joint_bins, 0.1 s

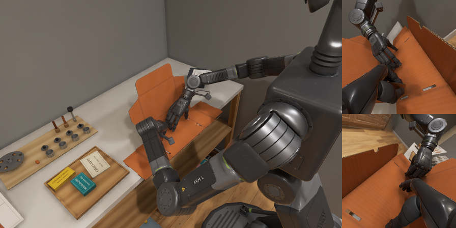R joints 58 26 -76 70 95 -52 -65, 499 -48 844, 11 4 -99, -4 100 4, 96, tips 16 -11 123, 21 105 124, 4 105 126, -13 107 122, -28 104 102. L joints 30 25 -36 86 60 -61 -58, 502 99 848, 27 -1 -96, -19 98 -6, 0, tips 16 -40 123, 22 -52 126, 4 -51 125, -12 -50 121, -27 -49 109. Torso joints 381. Base. Camera -68 613 1639, 52 -56 -64, -75 -66 -5

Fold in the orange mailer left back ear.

128 128 128 128 129 127 126 254 128 128 128 128 128 128 128 128 128 128 128 128 128 128 128 125 129 128 132 124 129 134 0 128 128 128 128 128 128 128 128 128 128 128 128 128 128 128 128 128 128 128
